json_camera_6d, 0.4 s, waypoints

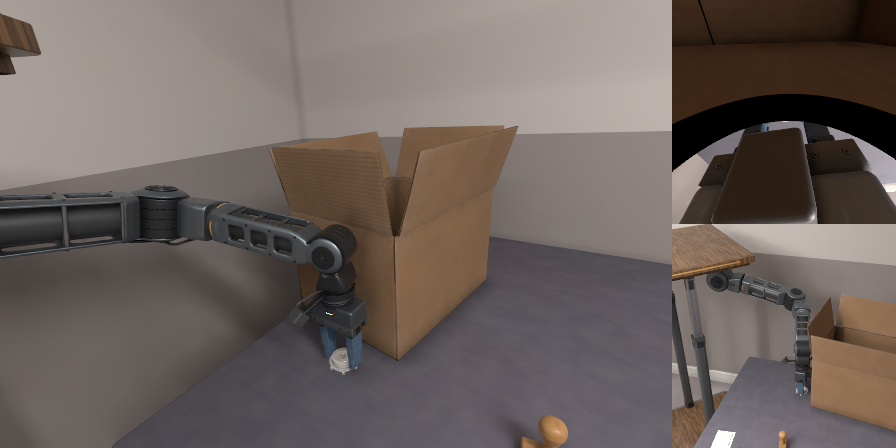R 13 252 628, 8 94 33, 79 14 -60, 48. Camera 1219, -8 -94 -33
{"arm": {"position": [0.013, 0.252, 0.628], "rotation": [0.605, -0.312, 0.732, 0.791, 0.138, -0.596], "gripper": 0.048}}

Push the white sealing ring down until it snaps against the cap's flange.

{"arm": {"position": [0.013, 0.263, 0.632], "rotation": [0.606, -0.312, 0.732, 0.791, 0.138, -0.597], "gripper": 0.048}}
